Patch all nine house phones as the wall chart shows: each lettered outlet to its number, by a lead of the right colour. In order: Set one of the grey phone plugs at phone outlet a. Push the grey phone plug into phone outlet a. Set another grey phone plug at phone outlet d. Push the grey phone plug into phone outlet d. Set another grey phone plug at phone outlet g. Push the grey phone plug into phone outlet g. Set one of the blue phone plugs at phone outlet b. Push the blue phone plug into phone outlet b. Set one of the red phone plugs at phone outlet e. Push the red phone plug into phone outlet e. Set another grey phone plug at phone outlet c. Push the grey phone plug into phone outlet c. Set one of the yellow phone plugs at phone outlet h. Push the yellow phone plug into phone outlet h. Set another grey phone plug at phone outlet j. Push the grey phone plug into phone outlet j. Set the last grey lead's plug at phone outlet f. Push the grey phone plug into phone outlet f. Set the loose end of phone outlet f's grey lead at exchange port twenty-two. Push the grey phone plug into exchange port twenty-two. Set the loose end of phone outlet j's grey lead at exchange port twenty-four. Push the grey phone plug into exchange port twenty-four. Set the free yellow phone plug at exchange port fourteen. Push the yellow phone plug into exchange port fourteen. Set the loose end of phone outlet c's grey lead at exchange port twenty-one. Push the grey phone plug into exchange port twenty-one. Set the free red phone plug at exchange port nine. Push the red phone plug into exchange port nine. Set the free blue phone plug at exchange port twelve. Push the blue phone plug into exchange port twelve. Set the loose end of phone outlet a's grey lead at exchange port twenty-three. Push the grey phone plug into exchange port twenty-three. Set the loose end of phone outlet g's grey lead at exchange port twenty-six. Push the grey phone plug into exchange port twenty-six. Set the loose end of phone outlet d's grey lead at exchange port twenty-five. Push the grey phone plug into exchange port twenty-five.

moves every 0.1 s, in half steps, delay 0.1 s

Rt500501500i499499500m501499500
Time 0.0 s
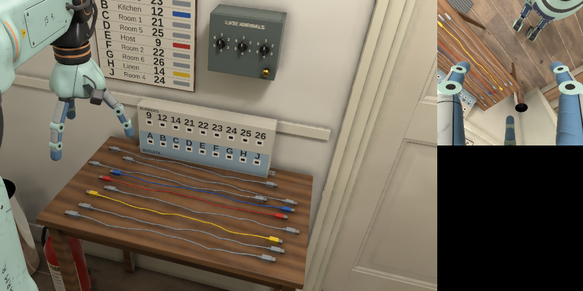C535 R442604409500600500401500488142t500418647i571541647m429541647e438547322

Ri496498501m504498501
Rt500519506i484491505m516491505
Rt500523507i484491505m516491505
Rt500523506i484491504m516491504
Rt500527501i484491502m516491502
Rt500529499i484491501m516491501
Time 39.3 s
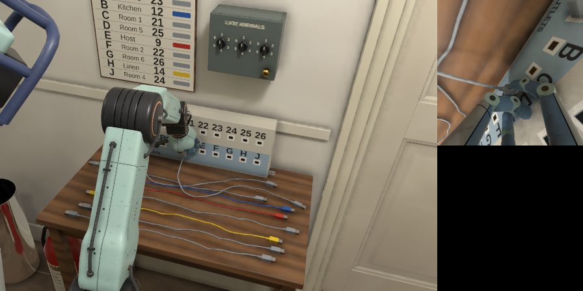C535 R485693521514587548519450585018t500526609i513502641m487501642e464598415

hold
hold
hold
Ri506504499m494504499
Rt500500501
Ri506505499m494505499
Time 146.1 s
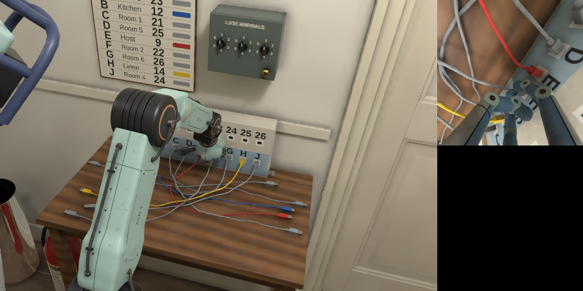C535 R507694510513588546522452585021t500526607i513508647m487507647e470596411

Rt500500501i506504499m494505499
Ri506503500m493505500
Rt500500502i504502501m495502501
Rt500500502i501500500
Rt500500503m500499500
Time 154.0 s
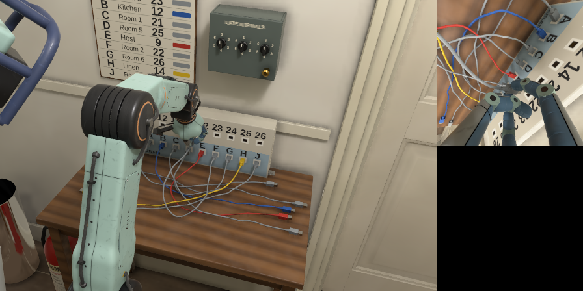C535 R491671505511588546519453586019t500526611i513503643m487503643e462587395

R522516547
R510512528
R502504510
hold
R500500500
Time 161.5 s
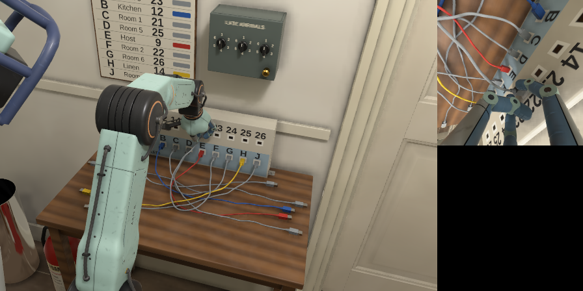C535 R495674514514588545522453585030t500525609i518511645m481512645e465592405

Ri503501501m498500501
hold
hold
hold
R482482490500496500500
R465464476500492500500
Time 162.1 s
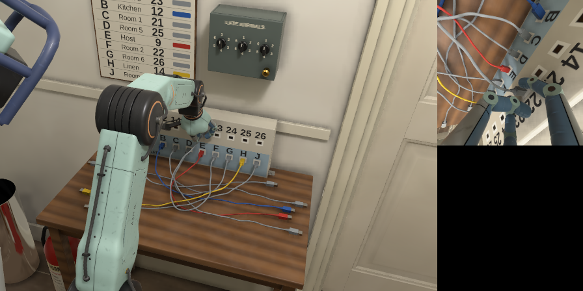C535 R495674513514588545522453585033t500525611i521513646m479512646e465592405

R445468459500478500500
R434486448500462500500
R431506446499454501500
R432520447499450501500
R437528451499448501500
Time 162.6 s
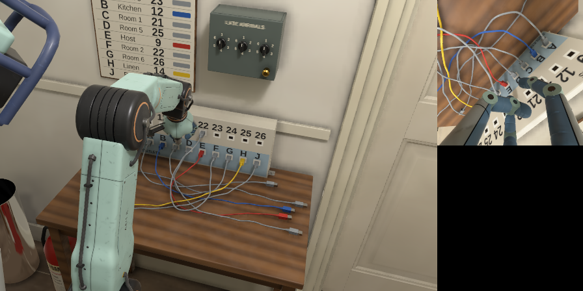C535 R478670501500588547496453588033t500525611i521513646m479512646e461586393

R441530452499446501500
R445528456499446501500
R447528457499446501500
R447528457499446501500
R448528462497448500500
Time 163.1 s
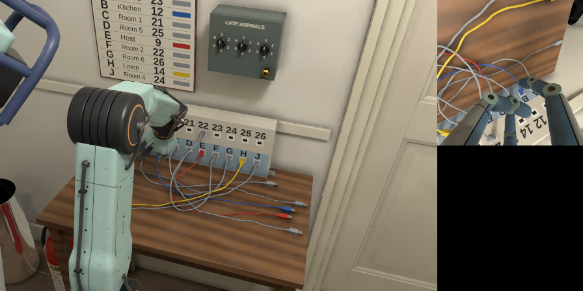C535 R461677489478588541454453575033t500525611i521513646m479512646e459584387

R447528463497448500500
R444528460497448503500
R443528459499448501500
R441528461499448499500
R437530459497446500500
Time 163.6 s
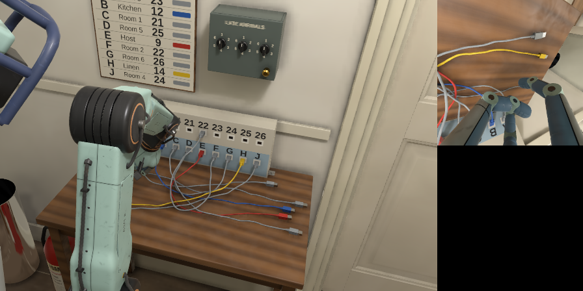C535 R446685478461589524423454545033t500525611i521513646m479512646e459584388

R434530460499448501500
R430532458499452501500
R427532459499456501500
R434528462500466500500
R449522470500480500500
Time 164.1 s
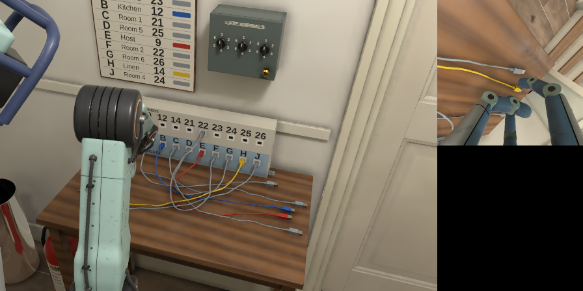C535 R427694466455589504411455508033t500525611i521513646m479512646e458586393

R471512482
R490504496499498501500
hold
R501500501500500500500
R500504500
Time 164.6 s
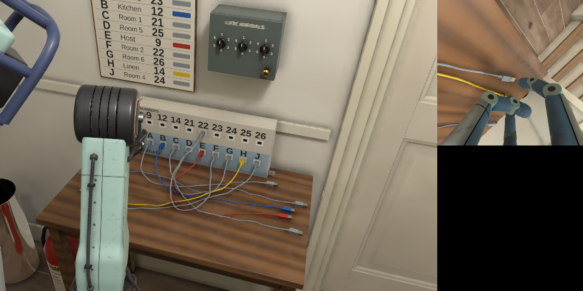C535 R421696463455589501411455503033t500525611i521513646m479512646e457586395

R497526503500494500500
R496548507500488500500
R498552509499490501500
R499542504500494500500
R500524500
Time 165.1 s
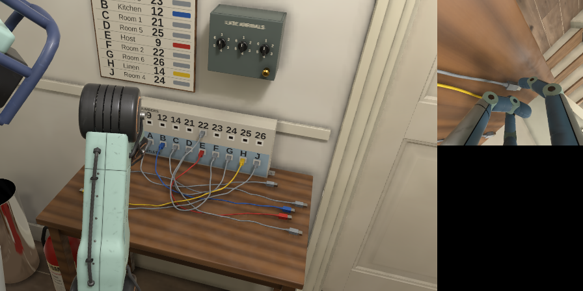C535 R420705464454589498411454497033t500525611i521513646m479512646e457589402

hold
R500500500
hold
Ri494496501m507496501
Ri487492495m513492494
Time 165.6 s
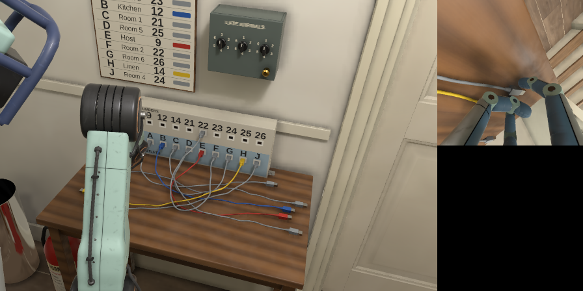C535 R420707464455589498411455496033t500525611i521513646m479512647e456591404

Ri486492493m514492493
Ri486492492m513492492
Ri486494492m514494492
Ri485496492m515496492
Ri485498492
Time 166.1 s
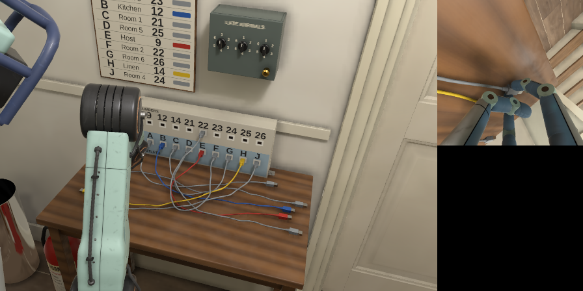C535 R420707464455589498411455496018t500525611i513503643m487504643e456591404

Ri485499492
hold
Rt500501499
hold
hold
R504474501500504500500
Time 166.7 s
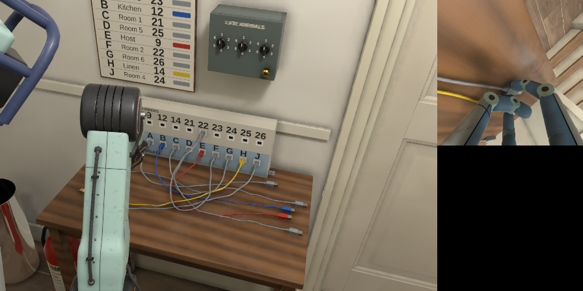C535 R420707464455589498411455496018t500526610i512503642m487503643e456590404

R510446501500510500500
R517422499500518500500
R518408500499526501500
R521394500499534501500
R530388500500542500500
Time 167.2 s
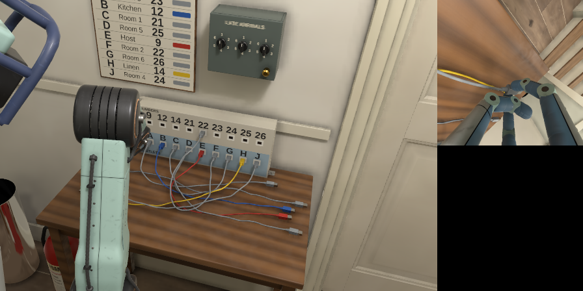C535 R424691465455589504411454508019t500526610i512503642m487503643e458585392

R550398507500548500500
R570418518499548501500
R585452528499548501500
R592480532500550500500
R597492536500552500500
